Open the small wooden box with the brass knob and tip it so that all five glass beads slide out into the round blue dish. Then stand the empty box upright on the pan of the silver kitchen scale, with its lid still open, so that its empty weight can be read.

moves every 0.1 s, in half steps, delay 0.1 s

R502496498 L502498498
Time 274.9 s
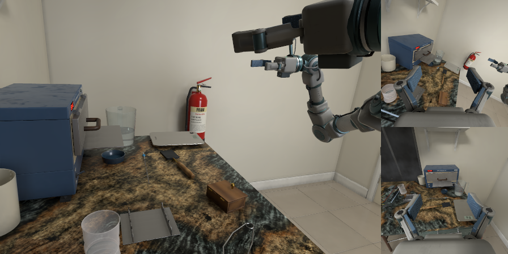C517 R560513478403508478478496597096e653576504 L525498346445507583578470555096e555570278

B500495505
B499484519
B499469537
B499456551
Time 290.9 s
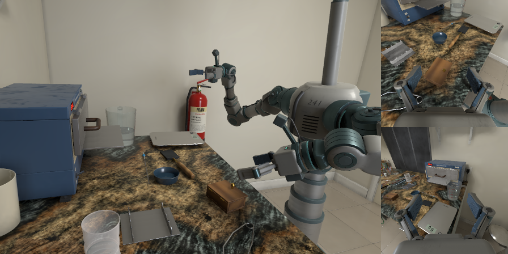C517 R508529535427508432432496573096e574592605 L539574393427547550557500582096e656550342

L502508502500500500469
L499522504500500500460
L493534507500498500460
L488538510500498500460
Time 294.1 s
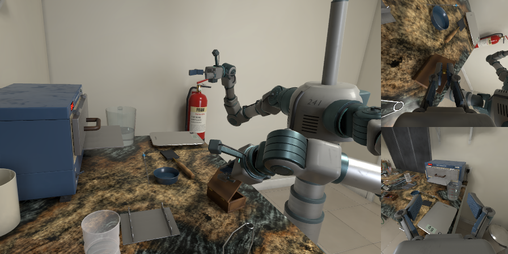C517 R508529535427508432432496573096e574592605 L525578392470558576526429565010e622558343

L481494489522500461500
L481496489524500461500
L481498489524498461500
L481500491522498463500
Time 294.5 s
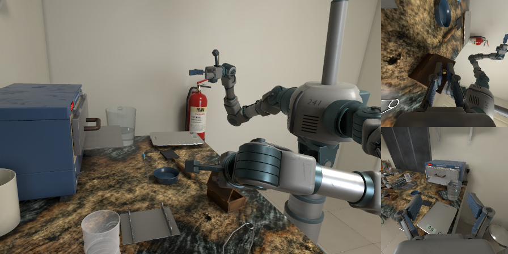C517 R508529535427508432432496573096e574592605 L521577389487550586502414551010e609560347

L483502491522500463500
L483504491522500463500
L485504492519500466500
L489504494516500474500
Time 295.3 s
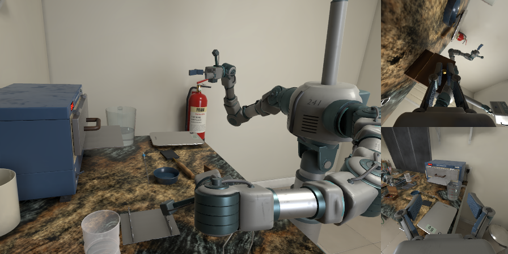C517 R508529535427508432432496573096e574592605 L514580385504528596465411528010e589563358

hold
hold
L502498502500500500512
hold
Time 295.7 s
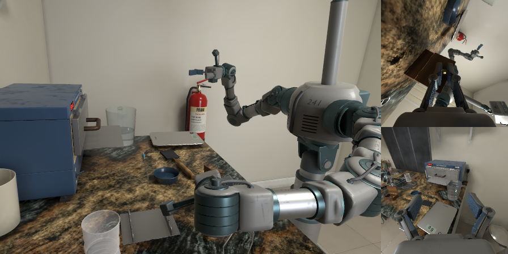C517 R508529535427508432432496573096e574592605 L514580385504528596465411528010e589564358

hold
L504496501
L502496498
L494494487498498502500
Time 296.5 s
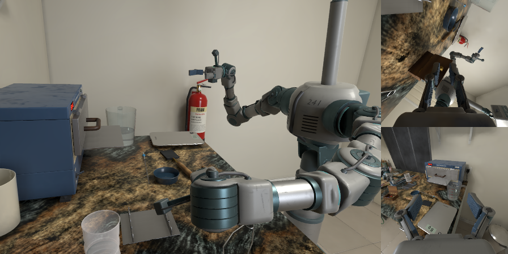C517 R508529535427508432432496573096e574592605 L511576379500537593466413535022e585560361

L514448488457482514500e566450449
L523454497455482516500e576454451
L528462504455482516500
L531468511456482514500
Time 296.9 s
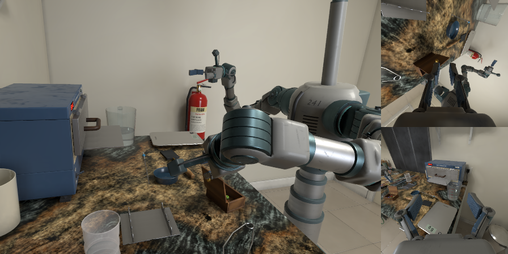C517 R508529535427508432432496573096e574592605 L513566377484564575469424557022e598549351

L534474513456482514500
L534480515456482514500
L536488517456484514500
L537494520456484514500
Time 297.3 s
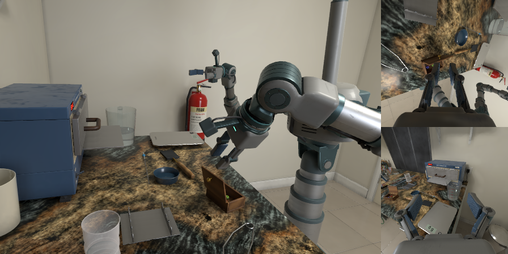C517 R508529535427508432432496573096e574592605 L520562380468583546466445576022e612543345

L537500522456484514500
L537508522456484514500
L539516522456484514500
L537524520456484512500
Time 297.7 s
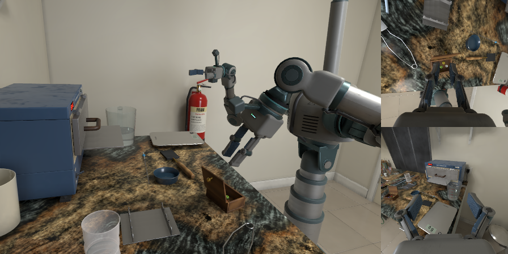C517 R508529535427508432432496573096e574592605 L528563384455588511460469586022e620540343

L536532517456482512500
L532540515460484512500
L527540512466486511500
L519534507474490508500
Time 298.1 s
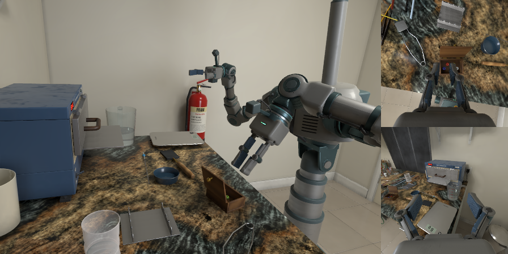C517 R508529535427508432432496573096e574592605 L536571388447582477451492587022e620540343

L512526504483494504500e483500504
L508512501492498501500
hold
L502498498500500500500
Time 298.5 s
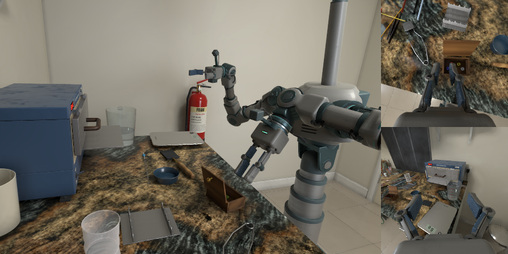C517 R508529535427508432432496573096e574592605 L538576389446577466448500585022e617540344

hold
hold
L500508498
L497522495
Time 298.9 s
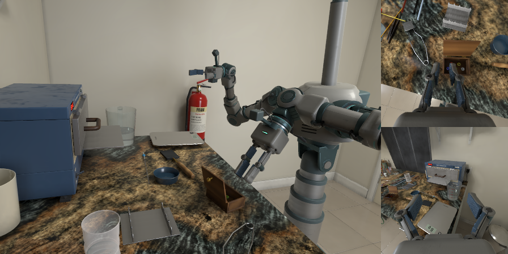C517 R508529535427508432432496573096e574592605 L537576388446577466448500585022e617540344

L493536491500498500500
L492544489
L491546491
L491542491
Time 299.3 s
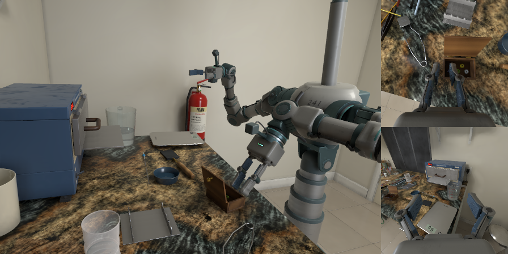C517 R508529535427508432432496573096e574592605 L535585387446577466447501585022e617544344

L493532493
L497520495
L500508498
hold
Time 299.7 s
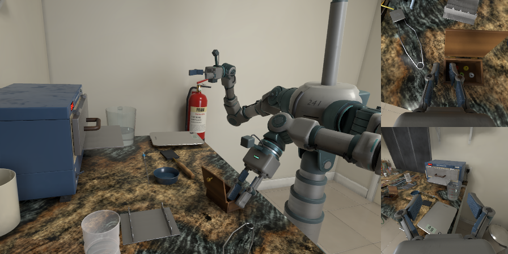C517 R508529535427508432432496573096e574592605 L534592385446577466447500585022e616547344

hold
hold
L502498500
L502498500500500500478
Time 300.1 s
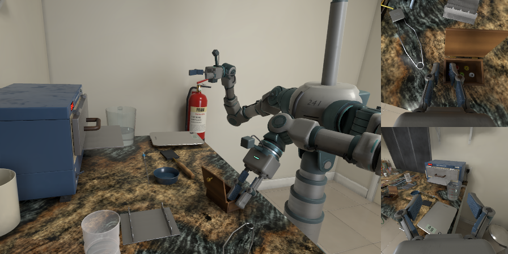C517 R508529535427508432432496573096e574592605 L534592385446577466447500585022e616547344

hold
hold
hold
hold
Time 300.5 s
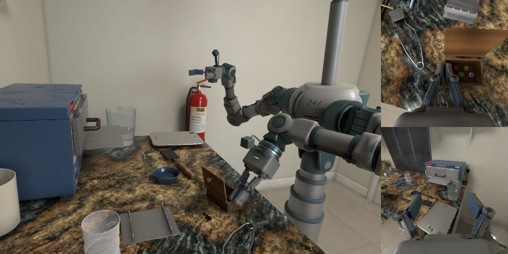C517 R508529535427508432432496573096e574592605 L534592385446577466447500585004e616547344

hold
L500488500
L498474500
L487456504497504495500e481476507
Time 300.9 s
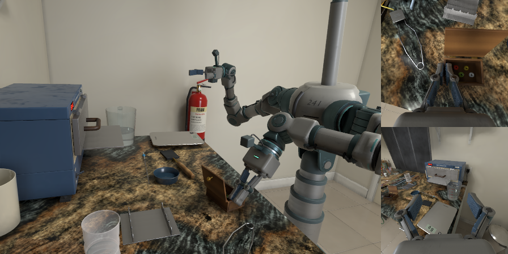C517 R508529535427508432432496573096e574592605 L533591385446577466447501585004e616547344

L471438508492510487500e457462518
L456432512485516480500e435458527
L443436518477522476500e426458537
L434446521473524476500e418456548
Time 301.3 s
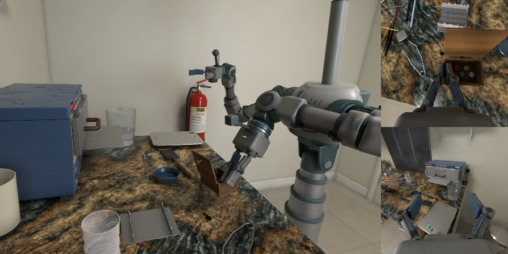C517 R508529535427508432432496573096e574592605 L526578387452580464456514589004e608540347

L432454522471526476500
L432460524471528479500
L433466526468530485500
L437474529465530491500
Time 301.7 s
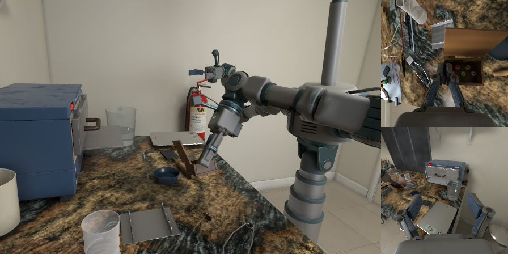C517 R508529535427508432432496573096e574592605 L510569392459580456480539590004e591531358

L439476531463530492500
L440482534462530496500
L444486536464528499500
L450490535462528498500
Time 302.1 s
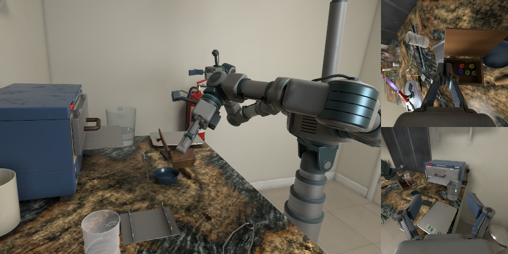C517 R508529535427508432432496573096e574592605 L496565400453569444502564577004e579526371

L456494536460526500500
L464498537459524502500
L472502538459522502500
L479506535459518502500
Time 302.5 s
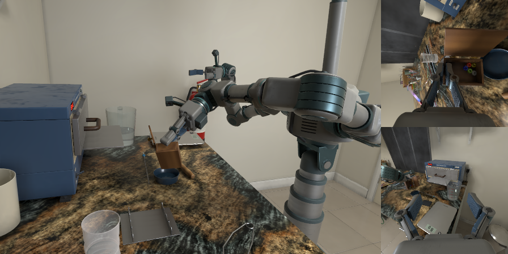C517 R508529535427508432432496573096e574592605 L486565408443551436515584553004e571525382

L487508530463514503500
L496508524471510504500e482496538
L502504514481506503500e488496528
L503500507490502502500e492504515
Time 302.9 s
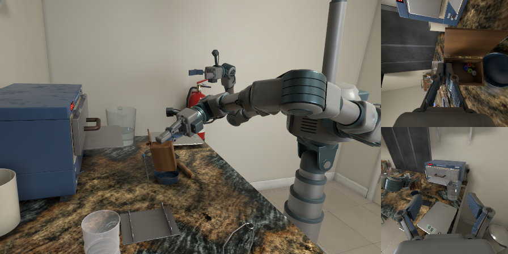C517 R508529535427508432432496573096e574592605 L483567414435532431517594528004e566524391

L502500500496500499500
L502498498
hold
hold
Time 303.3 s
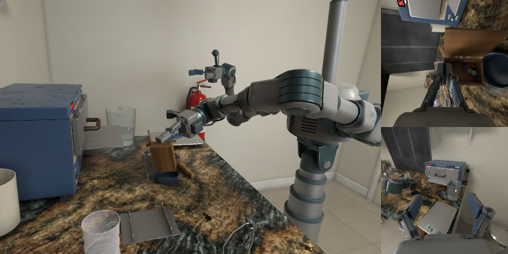C517 R508529535427508432432496573096e574592605 L483567415435530430517595525004e565524393

hold
hold
L505496497
hold
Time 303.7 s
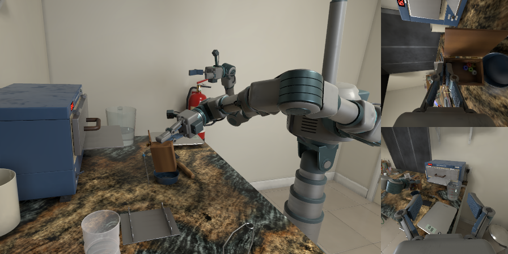C517 R508529535427508432432496573096e574592605 L483567415435530430517595525004e565524393

L505498497
hold
hold
L504498503494502501500
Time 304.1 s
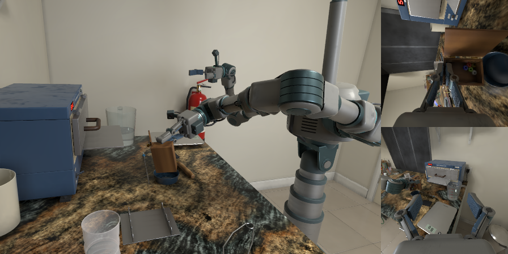C517 R508529535427508432432496573096e574592605 L483568414435530430517595525004e565524392

L503500509486502502500
L504504515479504503500
L504508517473504502500
L506508517470506500500
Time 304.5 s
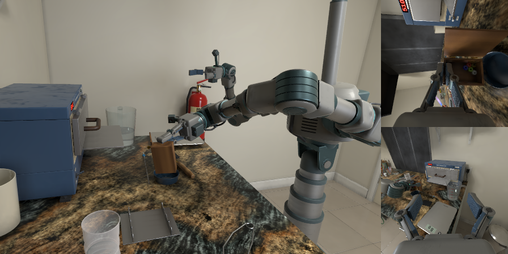C517 R508529535427508432432496573096e574592605 L483569417433521428516598513004e564525395

L503504519470506500500
L503498519472504500500
L504494517476504498500
L502492512480504499500
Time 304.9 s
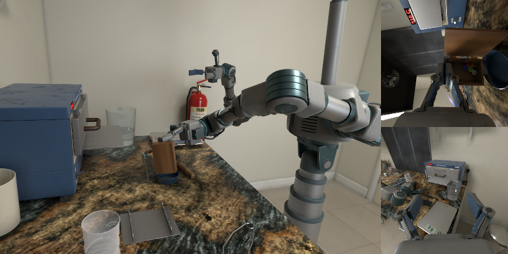C517 R508529535427508432432496573096e574592605 L484570421431505428517598490004e561525403

L502494510482504499500
L504494511484504502500
L506496511484502502500
L506496513484502502500
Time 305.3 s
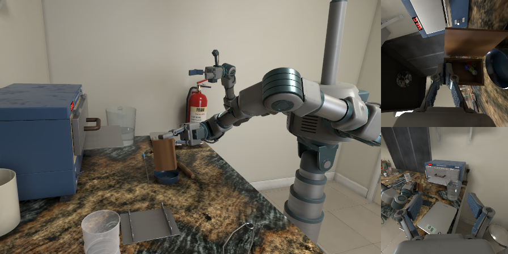C517 R508529535427508432432496573096e574592605 L484569423429497430517596478004e560525407

L504496515484504502500
L504496515482504501500
L506498515480504501500
L506498517479504503500
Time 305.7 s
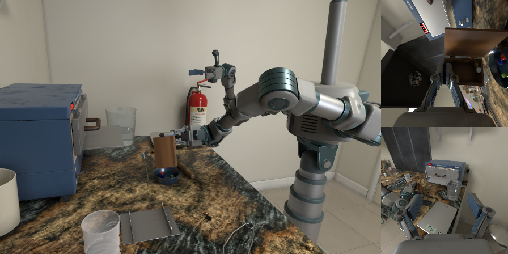C517 R508529535427508432432496573096e574592605 L484569427427485433515592463004e559525411

L506496517479504503500
L506494515480504501500
L506496511482504501500
L505496505490502502500
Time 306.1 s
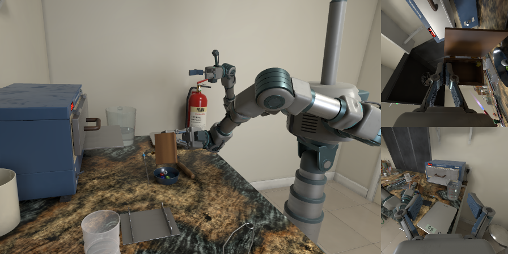C517 R508529535427508432432496573096e574592605 L485569431425474439513585449004e558526416

hold
hold
hold
hold
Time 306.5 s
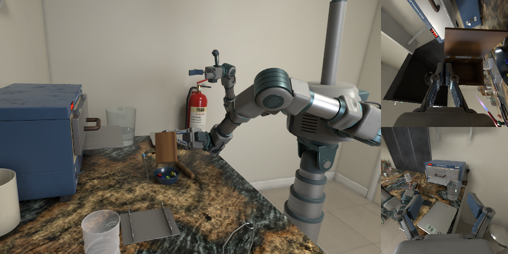C517 R508529535427508432432496573096e574592605 L485569432425472440512583446004e558526418

hold
hold
L499490494508498499500
L496480489518498499500
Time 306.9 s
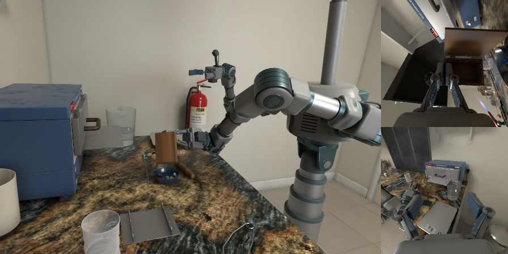C517 R508529535427508432432496573096e574592605 L485569432425473440512584447004e558526418

L493470491529498498500
L495464495537498497500
L495462503545500499500
L496462514549502499500
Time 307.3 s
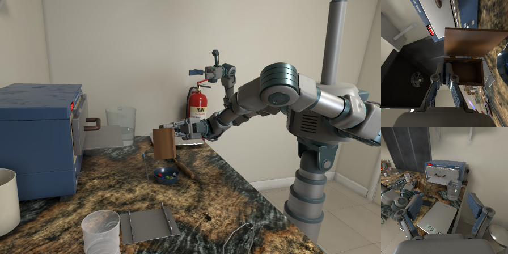C517 R508529535427508432432496573096e574592605 L483563430426489434515594469004e560522413

L498468526549506497500
L500472538550508493500
L501478549550510491500
L498484554548512489500
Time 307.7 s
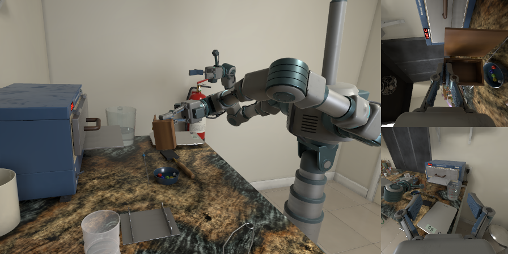C517 R508529535427508432432496573096e574592605 L482557438424517438518598505004e562519407

L497490562546514487500
L498496568545514484500
L497502574545516484500
L497508576545516482500
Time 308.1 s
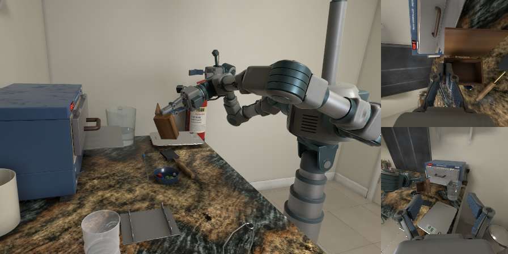C517 R508529535427508432432496573096e574592605 L481556452422545457530588537004e562520406

L496514580546516478500
L496520580544516478500
L496526578543516480500
L496532578543514480500
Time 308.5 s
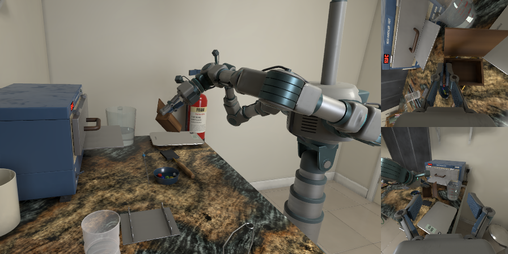C517 R508529535427508432432496573096e574592605 L479560470428567485548565559004e560525408

L499536573545514480500
L500542569545514480500
L499548561545512480500
L500552553546510478500
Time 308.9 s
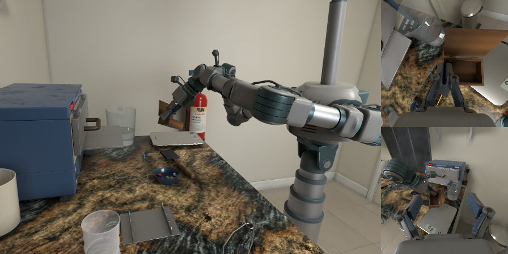C517 R508529535427508432432496573096e574592605 L478568487439578516562534571004e556536411

L502554543542510478500
L501554533535508479500
L503546521522506487500
L504536513511504496500
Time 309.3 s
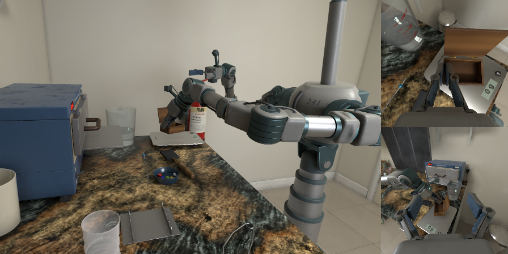C517 R508529535427508432432496573096e574592605 L478580496453578542569502572004e555549412

L505516507
L504504501500500498500
hold
hold
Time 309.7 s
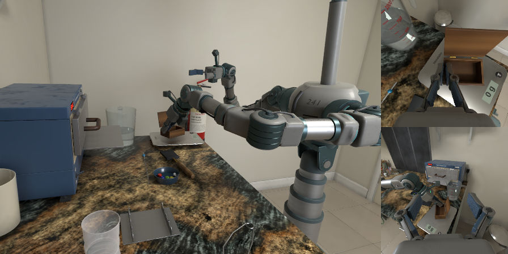C517 R508529535427508432432496573096e574592605 L478584497455577545570500571004e555554412

hold
L504500499
L504504499
L502508498
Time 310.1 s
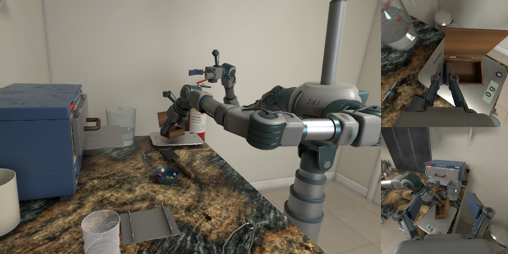C517 R508529535427508432432496573096e574592605 L478585497455577545570500571004e555554412

L502508498
L504506499
L504504499
L502506498
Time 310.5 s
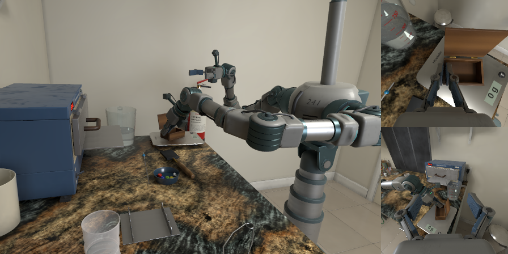C517 R508529535427508432432496573096e574592605 L478587497455577545570500571004e555555412

L502506498
L502496498
hold
hold
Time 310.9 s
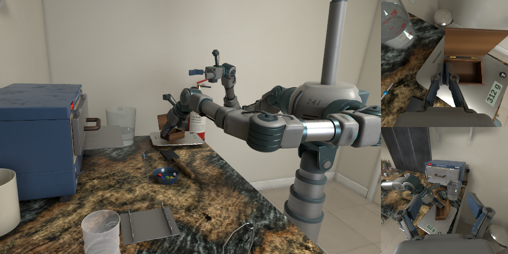C517 R508529535427508432432496573096e574592605 L478587497455577545570500571004e555555412

L504496499
hold
hold
L502496498500500500516
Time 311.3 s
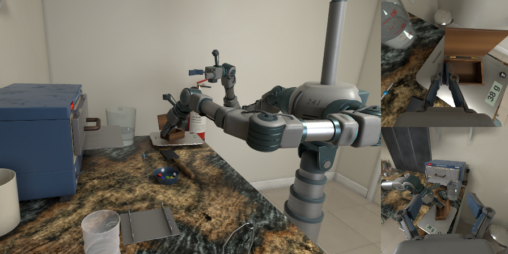C517 R508529535427508432432496573096e574592605 L478587497455577545570500571004e555555412

hold
hold
hold
hold
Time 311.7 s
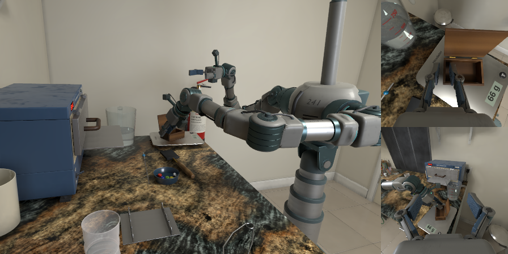C517 R508529535427508432432496573096e574592605 L478587497455578545570500571022e555555413

L505486497
L507468495
L512444486502498502500
L518420474502498502518
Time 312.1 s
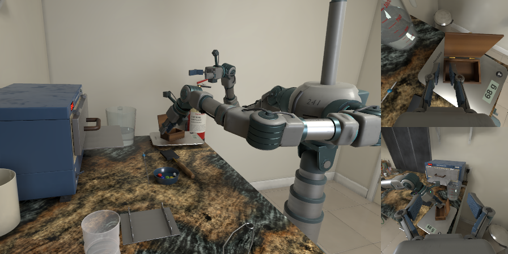C517 R508529535427508432432496573096e574592605 L478583497455577545570500571022e555554412

L522414451503496505500
L525420425505492507540
L527440401507490509531
L527462387508488511535
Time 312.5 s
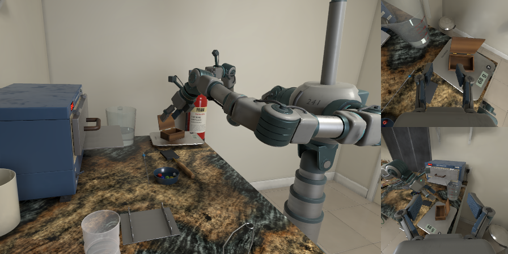C517 R508529535427508432432496573096e574592605 L483566484449574544567501575062e558547401

L526482381508486511500
L524494380508486511523
L524500382510486512500
L524506380510486512500
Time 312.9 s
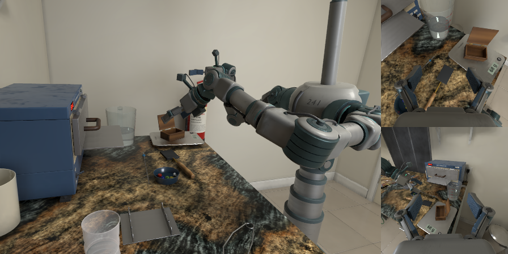C517 R508529535427508432432496573096e574592605 L488563459438566543558502581096e569549378

L524510378508486513500
L524512380508486513500e582526425
L523518386508486511500e582522435
L520522390508486511500
